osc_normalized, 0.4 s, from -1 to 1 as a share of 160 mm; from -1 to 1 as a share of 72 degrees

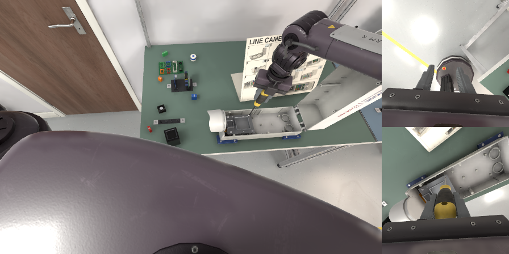R 556 -113 1047, -1 0 -100, 2 -100 0, 31. L 108 539 1054, -1 0 -100, 87 -50 0, 44. Base. Head 20 66. Camera 109 24 1600, 38 14 -91, 34 -94 0

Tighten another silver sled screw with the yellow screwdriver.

[0.007, 0.014, 0.000, -0.001, -0.002, -0.680, 1.00, 0.000, 0.000, 0.000, 0.000, 0.000, 0.000, 0.21, 0.000, 0.000, 0.000, 0.000, 0.000]
